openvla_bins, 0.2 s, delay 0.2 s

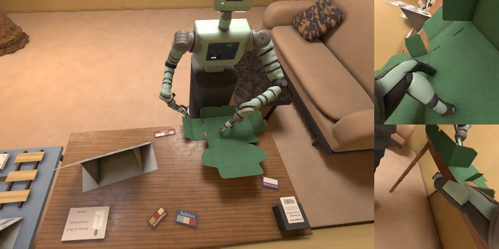R -43 -65 1304, 16 64 76, 78 39 -49, 44, tips 51 68 52, 23 120 82, 3 129 85. L 266 35 1161, -3 55 83, 85 -42 31, 81, tips 13 5 103, 18 -89 104, 3 -90 105. Base. Camera 1769, 2 -54 -84

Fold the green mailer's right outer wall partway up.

129 130 127 128 129 129 139 128 128 128 128 128 128 128 128 128 128 128 128 128 128 128 253 128 128 128 128 128 128 128 128 128 128 128 128
